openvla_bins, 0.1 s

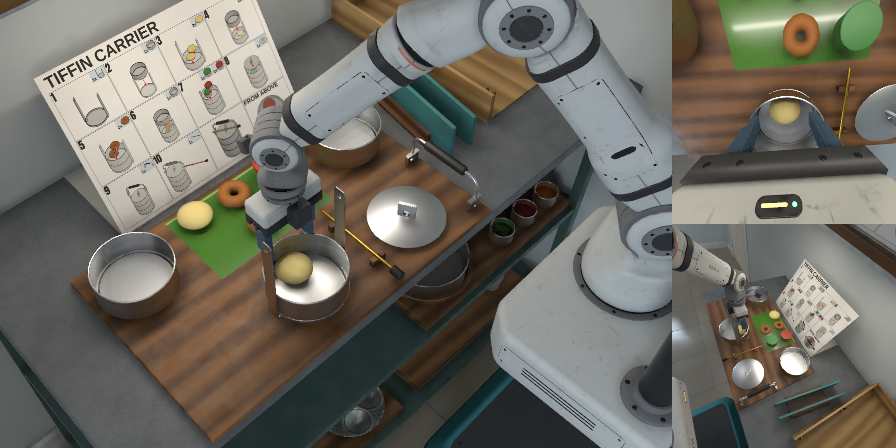R -75 24 1250, 1 62 79, 72 -54 42, 71. Base. Camera 1105, 0 -62 -79

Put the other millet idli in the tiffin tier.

118 120 130 128 128 128 164 128 128 128
